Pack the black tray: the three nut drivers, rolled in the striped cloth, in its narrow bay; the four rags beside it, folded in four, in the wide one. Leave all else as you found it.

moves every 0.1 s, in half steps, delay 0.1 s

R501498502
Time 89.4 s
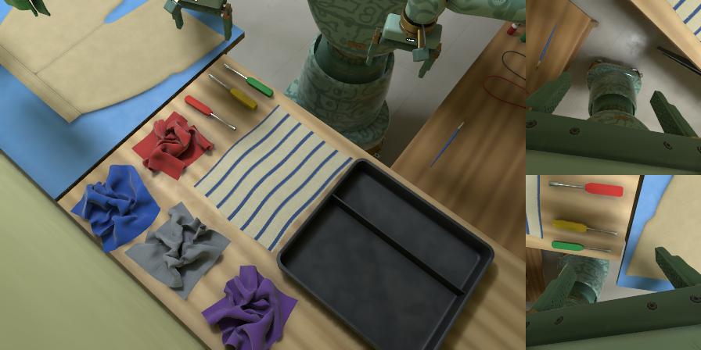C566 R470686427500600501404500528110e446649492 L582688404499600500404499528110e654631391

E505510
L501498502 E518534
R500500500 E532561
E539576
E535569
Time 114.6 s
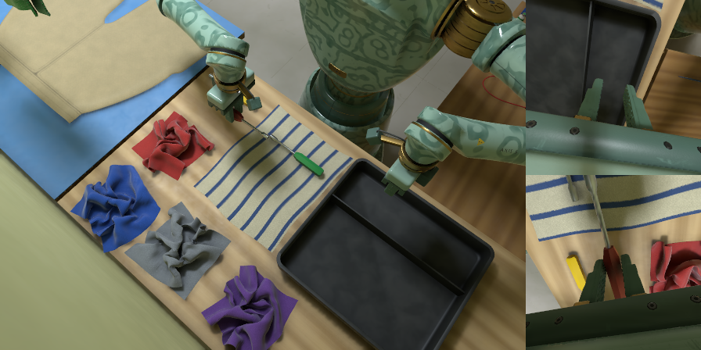C566 R492714384500600500438500421023e453663443 L576697334500600500564500577030e648648334

R568508456
R566514455499502498500
R563522457499504498500
R560532463e548528454
R543548474499502498500
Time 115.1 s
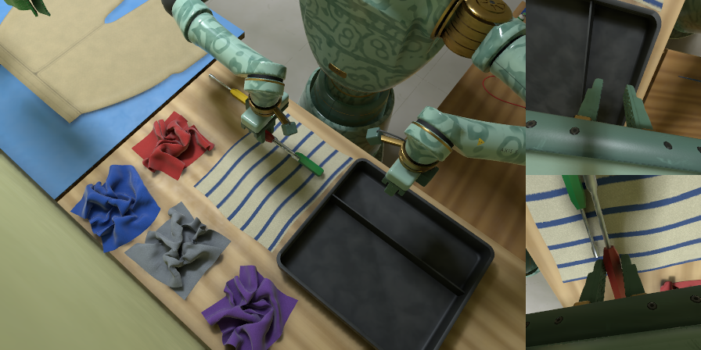C566 R510719372500600500436500423023e466666427 L576697334500600500564500577030e648648334

R524558485499502498500
R509548495
R503532500
R500516500
hold
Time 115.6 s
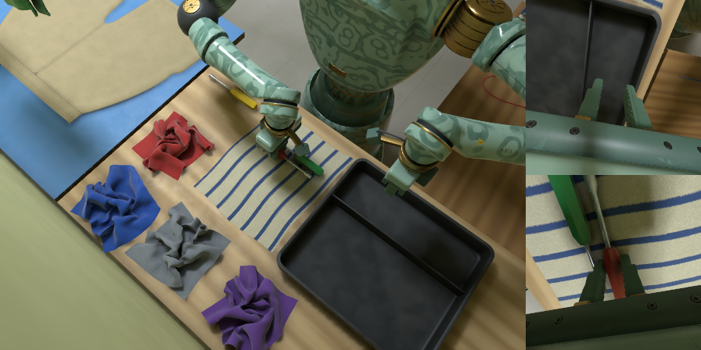C566 R515730369500600500435500424023e470673425 L576697334500600500564500577030e648648334

hold
hold
R501500502500500500510
R501500502500500500506
hold
hold
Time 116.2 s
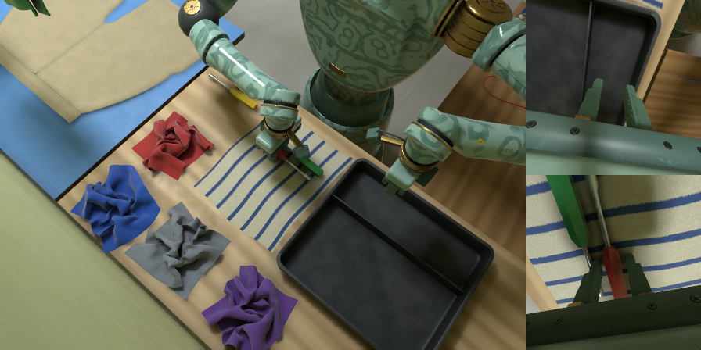C566 R515731369500600500436500424028e470674425 L576697334500600500564500577030e648648334

hold
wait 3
R500478503
R498456504500500500503
R493442511
R488436523501500502507
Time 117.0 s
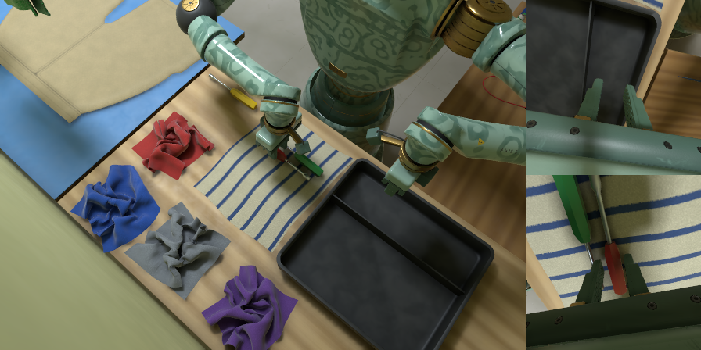C566 R514726369500600500435500424030e469671425 L576697334500600500564500577030e648648334

R476450543
R465470561500500500504
R460482570500500500500e450492558
R460488573501500502503e453496563
R458496574
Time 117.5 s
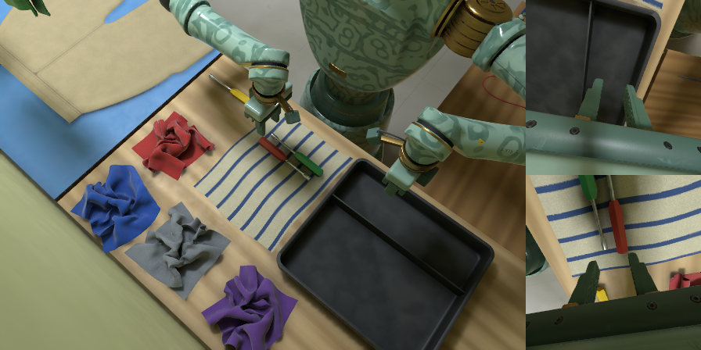C566 R507715382500600499435499424041e458662435 L576697334500600500564500577030e648648334

R458500574
R460510573500498500500
R460520570
R464526566503498500500
R470526557
